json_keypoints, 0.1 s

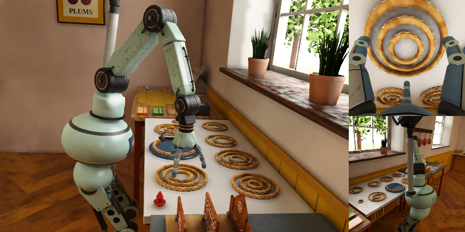R 291 -302 854, -1 1 -100, 50 87 1, 142, tips 0 -85 145, 73 42 146, -73 42 146. Base. Camera 134 -1335 1359, 10 96 -28, 99 -9 5
{"arm": {"points": [291.8, -303.1, 974.2, 250.6, -372.0, 853.6, 331.7, -231.6, 854.7], "thumb": [0.0, -84.7, 145.4], "index": [72.6, 41.9, 145.6], "middle": [-73.2, 42.1, 145.5]}, "base": [0.0, 0.0, 0.000]}

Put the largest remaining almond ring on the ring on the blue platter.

{"arm": {"points": [291.4, -303.8, 972.8, 250.3, -373.2, 852.5, 331.4, -232.8, 853.1], "thumb": [0.0, -84.7, 145.3], "index": [72.8, 41.9, 145.4], "middle": [-73.5, 42.4, 145.4]}, "base": [-0.1, -0.2, 0.000]}
